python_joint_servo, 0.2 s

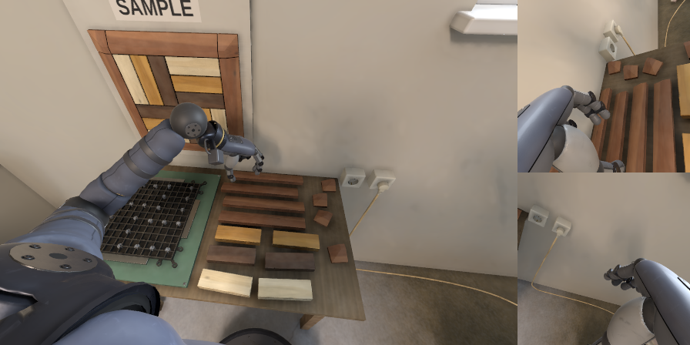R joints 102 95 -69 134 -92 86 -141, 381 -360 386, 0 0 -100, 100 0 0, 96, tips 15 -12 123, 21 106 124, 4 106 125, -13 107 122, -28 104 102. L joints 27 50 -16 122 65 -83 1, 475 233 218, 1 -1 -100, -77 63 -1, 56, tips 15 -12 124, 24 -82 125, 7 -82 125, -10 -40 66, -22 -39 59. Torso joints 763. Base. Head 24 47. Camera 123 32 654, 62 28 -73, 41 -91 0
right.servo_j([1.780, 1.652, -1.208, 2.332, -1.597, 1.495, -2.455])
right.gripper.move(0.096)
right.move_thumb(0.015, -0.012, 0.123)
right.move_index(0.021, 0.106, 0.124)
right.move_middle(0.004, 0.106, 0.125)
right.move_ring(-0.013, 0.107, 0.122)
right.move_little(-0.028, 0.104, 0.102)
left.servo_j([0.471, 0.871, -0.277, 2.129, 1.137, -1.456, 0.019])
left.gripper.move(0.056)
left.move_thumb(0.015, -0.012, 0.124)
left.move_index(0.024, -0.082, 0.125)
left.move_middle(0.007, -0.082, 0.125)
left.move_ring(-0.010, -0.040, 0.066)
left.move_little(-0.022, -0.039, 0.059)
torso.move(0.763)
base.move(0.000, 0.000, 0.000)
head.move(0.419, 0.820)

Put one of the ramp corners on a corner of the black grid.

right.servo_j([1.780, 1.653, -1.209, 2.332, -1.596, 1.494, -2.456])
left.servo_j([0.541, 0.750, -0.409, 2.018, 1.069, -1.414, -0.078])
left.move_thumb(0.015, -0.011, 0.124)
left.move_little(-0.021, -0.039, 0.060)
